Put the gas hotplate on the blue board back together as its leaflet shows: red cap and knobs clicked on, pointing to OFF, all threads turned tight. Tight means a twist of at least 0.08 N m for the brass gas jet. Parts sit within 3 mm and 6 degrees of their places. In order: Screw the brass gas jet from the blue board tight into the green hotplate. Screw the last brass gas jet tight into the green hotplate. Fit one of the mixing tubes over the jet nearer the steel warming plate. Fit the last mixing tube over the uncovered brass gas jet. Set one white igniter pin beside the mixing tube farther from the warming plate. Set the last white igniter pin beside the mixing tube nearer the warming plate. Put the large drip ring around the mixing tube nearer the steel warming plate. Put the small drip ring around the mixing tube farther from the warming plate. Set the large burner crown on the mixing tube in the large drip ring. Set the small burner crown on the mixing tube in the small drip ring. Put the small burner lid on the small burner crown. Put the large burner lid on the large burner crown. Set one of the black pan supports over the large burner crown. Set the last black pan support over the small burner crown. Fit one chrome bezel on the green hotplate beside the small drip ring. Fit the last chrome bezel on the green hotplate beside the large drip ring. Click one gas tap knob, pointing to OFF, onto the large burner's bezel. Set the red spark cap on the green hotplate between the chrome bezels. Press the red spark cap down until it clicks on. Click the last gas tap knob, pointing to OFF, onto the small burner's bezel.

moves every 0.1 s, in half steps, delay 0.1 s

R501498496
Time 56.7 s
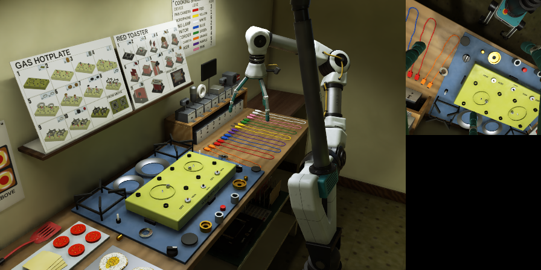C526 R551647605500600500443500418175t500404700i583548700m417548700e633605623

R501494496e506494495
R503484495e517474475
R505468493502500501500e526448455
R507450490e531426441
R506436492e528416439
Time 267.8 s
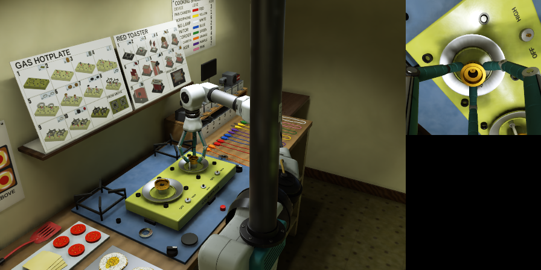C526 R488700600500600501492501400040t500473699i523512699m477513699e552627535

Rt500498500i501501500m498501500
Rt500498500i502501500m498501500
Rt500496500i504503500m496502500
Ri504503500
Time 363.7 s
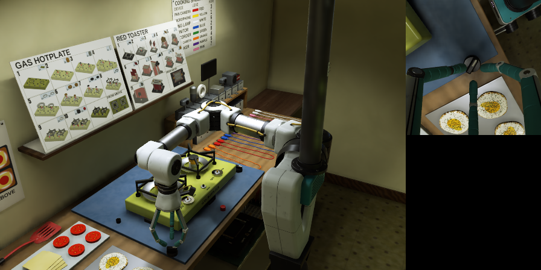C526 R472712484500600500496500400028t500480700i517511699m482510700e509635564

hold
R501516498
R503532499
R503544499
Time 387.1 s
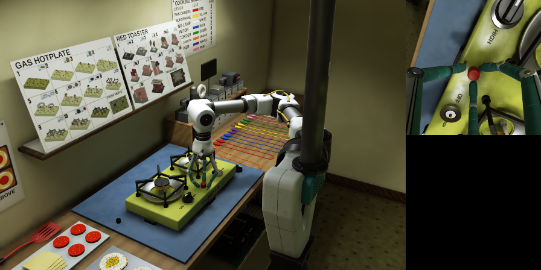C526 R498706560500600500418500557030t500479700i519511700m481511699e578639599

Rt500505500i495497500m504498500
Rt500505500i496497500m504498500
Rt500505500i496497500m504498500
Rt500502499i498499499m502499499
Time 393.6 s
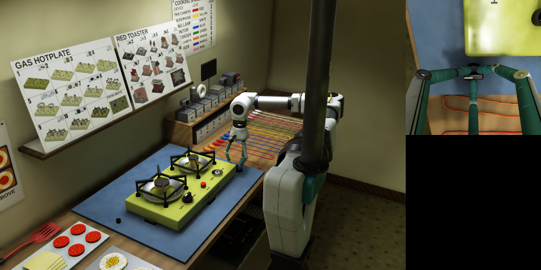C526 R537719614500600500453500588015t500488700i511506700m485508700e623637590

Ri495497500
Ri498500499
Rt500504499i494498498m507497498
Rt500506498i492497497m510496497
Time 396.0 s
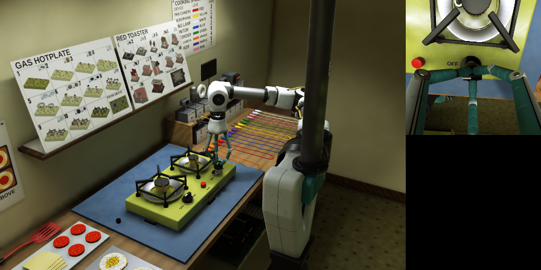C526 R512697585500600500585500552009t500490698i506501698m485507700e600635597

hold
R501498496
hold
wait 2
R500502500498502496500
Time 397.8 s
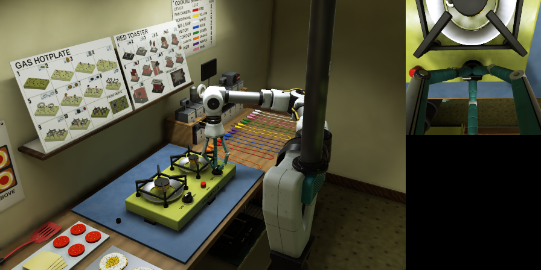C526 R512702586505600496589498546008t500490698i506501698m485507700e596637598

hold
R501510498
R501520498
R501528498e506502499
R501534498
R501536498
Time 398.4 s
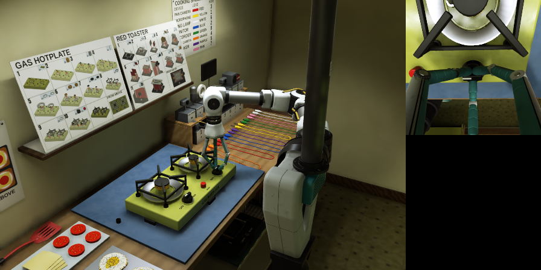C526 R512703585504600496589498546008t500491698i506501698m485508699e596637598

hold
hold
hold
R503520499
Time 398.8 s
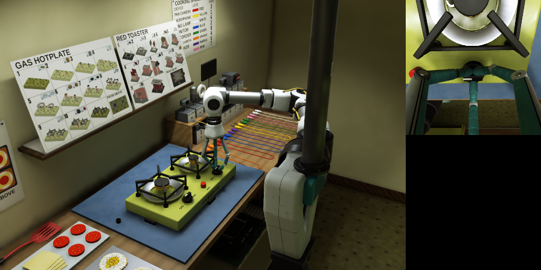C526 R511703585504600496589498546008t500492697i506502697m485509698e596637598

R503508499t500500501i496499500m507496499
R504502498t500499501i497500501m506496500
R504496498m506497500
R504492498t500499501i498500501m505497500
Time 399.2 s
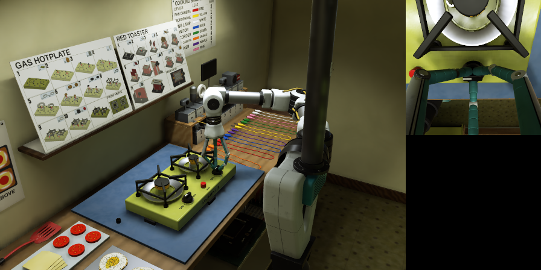C526 R512703585505600496589498546008t500491698i506502698m485508699e596637598

R502490497i498501500m505498499
R502490497
Ri498502500m505498499
hold
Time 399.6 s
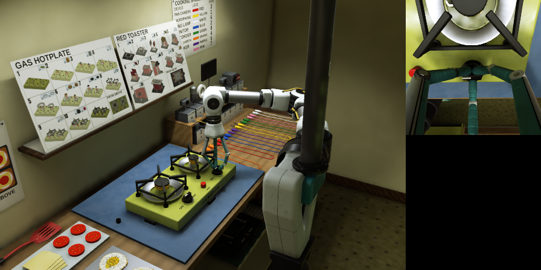C526 R512702586505600496589498546010t500490699i506501699m485508700e596637598

Ri498502500
Rm504498498
hold
Rt500500499i498501500m503499499
Rt500500499i499500500m501500500
Rt500499500i501500500m499500500
Rt500499501i501501500m499500500
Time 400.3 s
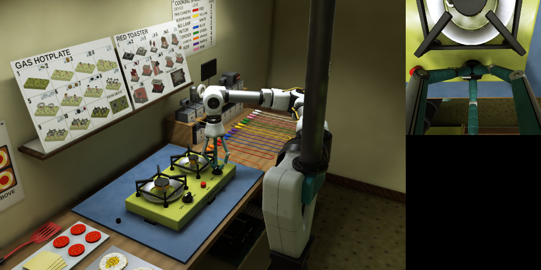C526 R512701586505600496589498546013t500488699i508502699m484508700e596636598

Rt500498501i502502500m498501500
Rt500497500i502502500m498502500
Rt500494500i506504500m496503500
Rt500493500i509507500
Rm499501500
Rt500497500i504504500m501500499
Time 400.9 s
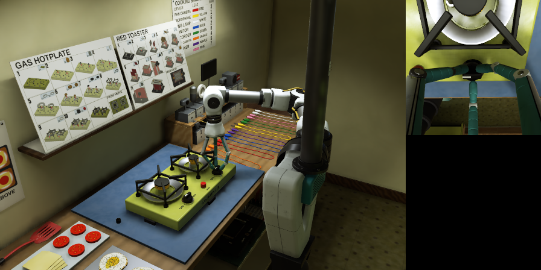C526 R512701586505600496589498546027t500481699i516507700m480511700e596636598

Rm502499499
Ri500501500
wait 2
R505474493t500494500i506503500m495503500
R512446489502500501500t500488500i510506500m490506500
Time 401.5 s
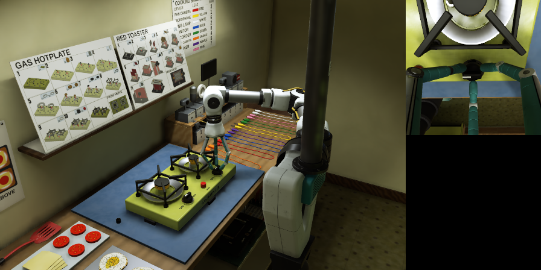C526 R512702586505600496589498546029t500479699i518510700m482510699e596636598

R525414481502500504500t500484500i514508500m486508500
R541392472505500506500t500483500i515509500m485509500
R550384466505500506500t500487500i512507500m488507500
R551386465505500506500
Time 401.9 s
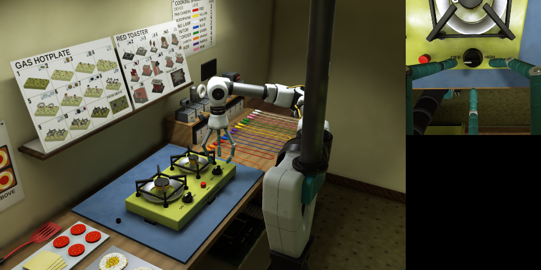C526 R517687583502600498589499546073t500457699i537521700m463521699e601633597

R542406471
R530432477503500502500
R519458486
hold
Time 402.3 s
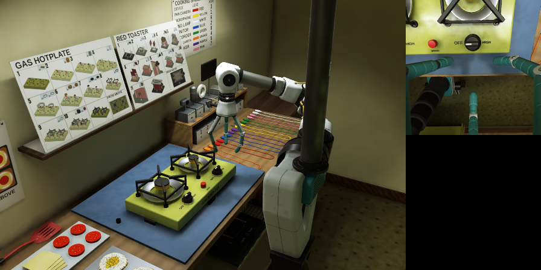C526 R522675579500600500589500546079t500454699i539523700m460523699e604631596

R503490495
hold
hold
hold
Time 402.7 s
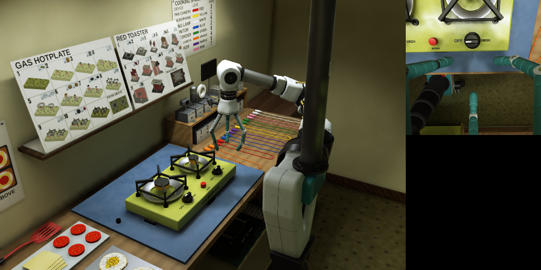C526 R522674579500600500589500546079t500454699i539523700m460523699e604630596

hold
hold
hold
hold
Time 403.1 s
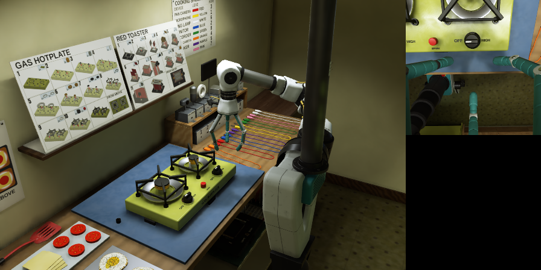C526 R522674579500600500589500546079t500454699i539523700m460523699e604630596

hold
hold
hold
hold
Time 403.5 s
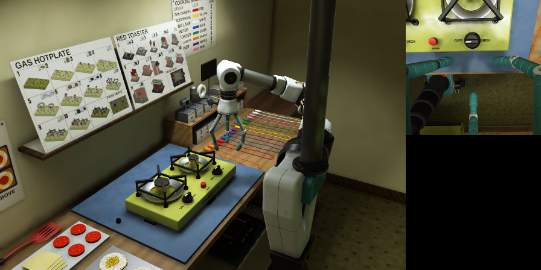C526 R522674579500600500589500546079t500454699i539523700m460523699e604630596

done
